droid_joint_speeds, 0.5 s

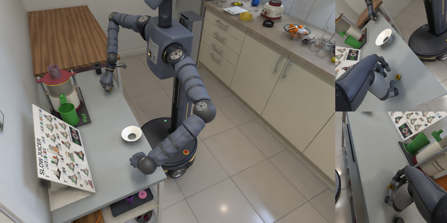R joints 70 71 -117 127 21 -26 47, 365 -206 750, 3 2 -100, 70 72 4, 5, tips 19 32 107, 18 59 109, 7 45 63, -10 42 56, -22 42 51. L joints 60 81 -90 77 135 -70 -113, 386 480 776, 1 -4 -100, -1 100 -4, 16, tips 17 -25 106, 17 -69 108, 6 -43 74, -10 -40 66, -22 -39 60. Torso joints 657. Base. Camera 560 1033 1718, -34 -63 -69, -90 44 4

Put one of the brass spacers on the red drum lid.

[0.31, 0.13, -0.06, 0.19, 0.42, -0.11, -0.28, 1.00, 0.000, 0.000, 0.000, 0.000, 0.000, 0.000, 0.000, 0.000, 0.000, 0.000, 0.000, 0.000, 0.000, 0.000, 0.000, 0.00, 0.00, 0.00, 0.00, 0.00, 0.00, 0.00, 0.84, 0.000, 0.000, 0.000, 0.000, 0.000, 0.000, 0.000, 0.000, 0.000, 0.000, 0.000, 0.000, 0.000, 0.000, 0.000, 0.000, 0.000, 0.000, 0.000]
